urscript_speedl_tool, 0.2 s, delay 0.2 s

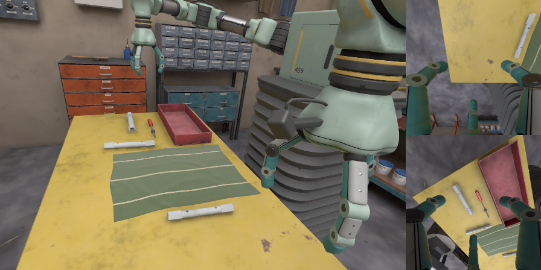R -221 151 901, 0 100 0, 81 0 -59, 110, tips 0 -65 147, 53 31 147, -53 31 147. L 163 186 222, 0 100 0, -78 1 63, 108, tips 0 65 147, 53 -30 147, -52 -30 147. Base. Camera 373, 4 42 91, 100 -8 0

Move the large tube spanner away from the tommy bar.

speedl(in_tool([-0.059, -0.049, 0.166, 0.02, -0.03, -1.21]), a=5) # right
rq_move(113) # right
set_thumb([0.000, 0.026, -0.001]) # right
set_index([-0.031, -0.018, 0.000]) # right
set_middle([0.031, -0.018, 0.000]) # right
speedl(in_tool([-0.153, 0.037, 0.100, 0.02, 0.02, -1.13]), a=5) # left
rq_move(112) # left
set_thumb([0.000, -0.023, 0.000]) # left
set_index([-0.025, 0.012, 0.000]) # left
set_middle([0.025, 0.012, 0.000]) # left
set_base([0.000, 0.000, 0.00])
